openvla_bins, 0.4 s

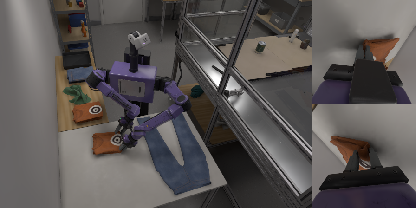R -268 206 1611, -57 77 30, 76 36 54, 33. L -234 303 1530, -63 62 48, -76 -35 -54, 8. Base. Camera 1329, 7 -71 -70

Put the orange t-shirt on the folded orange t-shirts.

132 130 131 128 128 128 52 128 128 128 128 128 128 18 128 128 128
